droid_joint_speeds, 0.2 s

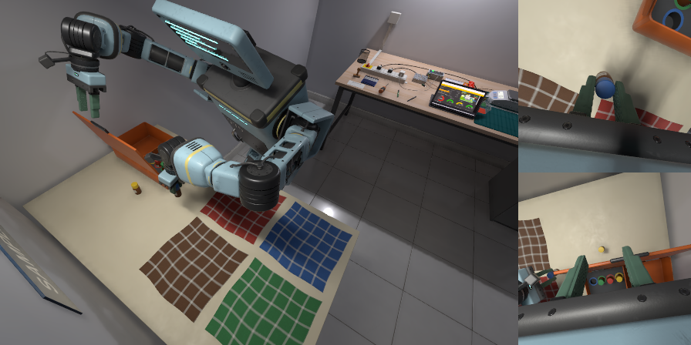R joints 149 40 -89 90 100 -94 38, 564 -210 388, 36 8 -93, 23 -97 1, 50. L joints 133 23 -104 109 -83 66 16, 457 17 133, 8 -20 -98, -93 -36 0, 26. Torso joints 391. Base. Camera 638 592 831, -49 -45 -74, -72 69 6

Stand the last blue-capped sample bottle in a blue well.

[0.00, 0.01, 0.00, 0.00, 0.00, 0.00, 0.00, 0.55, 0.13, -0.14, 0.16, 0.37, 0.04, 0.06, 0.27, 0.80, 0.001, 0.000, 0.000, 0.00]
